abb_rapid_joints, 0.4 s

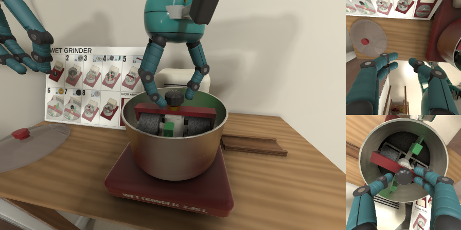R joints 98 40 -73 106 -89 89 156, 406 -17 191, 0 1 -100, -34 94 0, 45, tips 0 -31 145, 12 30 146, -12 31 146. L joints 89 75 -63 112 -82 93 -44, 438 243 244, 1 0 -100, -21 -98 -1, 22, tips 0 20 146, 12 -19 147, -12 -19 146. Torso joints 466. Base. Head -2 32. Camera 197 -4 276, 85 -4 -53, -4 -100 0
T_ROB_R: MoveAbsJ [97.8,39.6,-72.7,105.6,-88.5,89.1,156.3], vmax, fine, tool0;
T_ROB_R: g_MoveTo 44.7;
T_ROB_R: Set_thumb [0.0,-31.5,144.9];
T_ROB_R: Set_index [11.5,30.0,146.1];
T_ROB_R: Set_middle [-11.5,30.6,146.2];
T_ROB_L: MoveAbsJ [89.3,74.7,-63.4,112.0,-81.9,92.9,-43.9], vmax, fine, tool0;
T_ROB_L: g_MoveTo 21.8;
T_ROB_L: Set_thumb [0.0,20.0,145.9];
T_ROB_L: Set_index [11.5,-18.9,146.6];
T_ROB_L: Set_middle [-11.5,-18.8,146.5];
Set_torso [466.0];
Set_base [0.0,0.0,0.0];
Set_head [-2.4,32.0];

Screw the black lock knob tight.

T_ROB_R: MoveAbsJ [97.3,39.2,-72.0,104.9,-88.7,89.8,109.4], vmax, fine, tool0;
T_ROB_R: g_MoveTo 45.3;
T_ROB_R: Set_thumb [0.0,-31.8,144.8];
T_ROB_R: Set_index [11.5,30.1,146.0];
T_ROB_R: Set_middle [-11.5,31.0,146.1];
T_ROB_L: MoveAbsJ [89.3,74.6,-63.4,112.0,-81.9,92.8,-43.9], vmax, fine, tool0;
T_ROB_L: g_MoveTo 21.7;
T_ROB_L: Set_thumb [0.0,20.8,145.5];
T_ROB_L: Set_index [11.5,-18.7,146.9];
T_ROB_L: Set_middle [-11.5,-18.6,146.8];
Set_base [0.0,0.1,0.0];
